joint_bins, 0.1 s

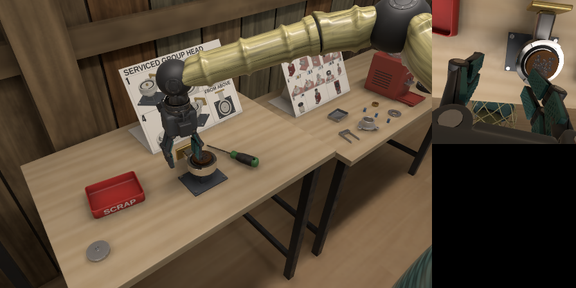R joints 107 7 69 85 -71 -74 66, 745 182 141, 0 0 -100, 10 -99 0, 68. Torso joints 655. Camera 78 317 704, 74 -26 -62, -34 -94 -2

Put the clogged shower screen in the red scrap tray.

127 133 127 129 127 129 113 154 128
